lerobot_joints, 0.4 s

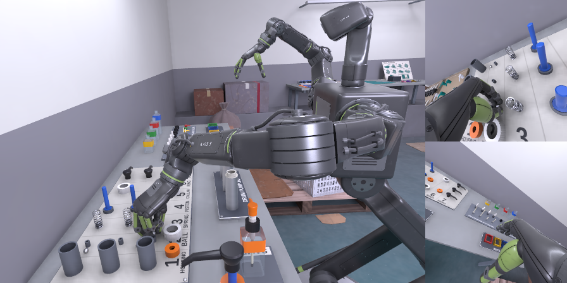R joints 21 118 23 113 117 -84 31, 328 -344 334, 0 0 -100, 100 0 0, 96, tips 15 -12 123, 21 106 124, 4 106 125, -13 107 122, -28 104 102. L joints 104 52 -115 98 59 -73 92, 553 331 15, -1 0 -100, -79 -62 1, 4, tips 15 -37 125, 23 -55 125, 7 -57 126, -9 -41 61, -21 -40 56. Torso joints 341. Base. Camera 313 822 413, 16 -94 -31, -99 -15 -4
{"right_j1.pos": 20.6, "right_j2.pos": 118.1, "right_j3.pos": 23.0, "right_j4.pos": 113.2, "right_j5.pos": 116.6, "right_j6.pos": -83.6, "right_j7.pos": 31.3, "right_grip.pos": 100, "right_thumb_x.pos": 14.9, "right_thumb_y.pos": -12.0, "right_thumb_z.pos": 123.1, "right_index_x.pos": 21.1, "right_index_y.pos": 105.6, "right_index_z.pos": 124.2, "right_middle_x.pos": 3.9, "right_middle_y.pos": 106.3, "right_middle_z.pos": 125.3, "right_ring_x.pos": -12.5, "right_ring_y.pos": 106.7, "right_ring_z.pos": 121.6, "right_little_x.pos": -28.2, "right_little_y.pos": 104.3, "right_little_z.pos": 102.2, "left_j1.pos": 104.4, "left_j2.pos": 52.3, "left_j3.pos": -115.3, "left_j4.pos": 98.3, "left_j5.pos": 59.2, "left_j6.pos": -73.4, "left_j7.pos": 91.8, "left_grip.pos": 4, "left_thumb_x.pos": 15.0, "left_thumb_y.pos": -37.5, "left_thumb_z.pos": 124.8, "left_index_x.pos": 23.4, "left_index_y.pos": -54.9, "left_index_z.pos": 125.3, "left_middle_x.pos": 6.5, "left_middle_y.pos": -57.5, "left_middle_z.pos": 125.7, "left_ring_x.pos": -9.5, "left_ring_y.pos": -40.8, "left_ring_z.pos": 61.5, "left_little_x.pos": -21.1, "left_little_y.pos": -39.8, "left_little_z.pos": 55.8, "t1.pos": 340.7, "forward.pos": 0.0, "left.pos": 0.0, "turn_left.pos": 0.0}

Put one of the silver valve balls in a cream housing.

{"right_j1.pos": 20.8, "right_j2.pos": 117.8, "right_j3.pos": 22.8, "right_j4.pos": 113.5, "right_j5.pos": 116.4, "right_j6.pos": -83.6, "right_j7.pos": 31.5, "right_grip.pos": 100, "right_thumb_x.pos": 14.9, "right_thumb_y.pos": -12.0, "right_thumb_z.pos": 123.1, "right_index_x.pos": 21.1, "right_index_y.pos": 105.6, "right_index_z.pos": 124.3, "right_middle_x.pos": 3.9, "right_middle_y.pos": 106.3, "right_middle_z.pos": 125.3, "right_ring_x.pos": -12.6, "right_ring_y.pos": 106.7, "right_ring_z.pos": 121.6, "right_little_x.pos": -28.2, "right_little_y.pos": 104.3, "right_little_z.pos": 102.2, "left_j1.pos": 108.7, "left_j2.pos": 55.2, "left_j3.pos": -114.6, "left_j4.pos": 105.4, "left_j5.pos": 60.8, "left_j6.pos": -74.9, "left_j7.pos": 87.9, "left_grip.pos": 0, "left_thumb_x.pos": 15.0, "left_thumb_y.pos": -43.7, "left_thumb_z.pos": 123.1, "left_index_x.pos": 23.0, "left_index_y.pos": -53.5, "left_index_z.pos": 124.8, "left_middle_x.pos": 6.3, "left_middle_y.pos": -54.2, "left_middle_z.pos": 124.0, "left_ring_x.pos": -9.5, "left_ring_y.pos": -41.1, "left_ring_z.pos": 61.0, "left_little_x.pos": -20.9, "left_little_y.pos": -40.0, "left_little_z.pos": 55.8, "t1.pos": 342.4, "forward.pos": 0.0, "left.pos": 0.0, "turn_left.pos": 0.0}
